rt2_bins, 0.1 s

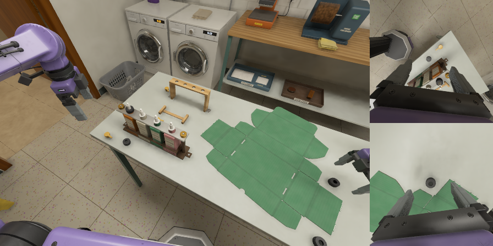R 412 -545 78, 0 0 -100, -99 -13 0, 94. L 465 402 256, 0 0 -100, 95 31 0, 93. Base. Camera 125 10 648, 62 8 -78, 13 -99 0

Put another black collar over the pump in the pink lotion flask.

0 128 128 128 128 128 128 0 128 128 128 128 128 128 2 128 128 128
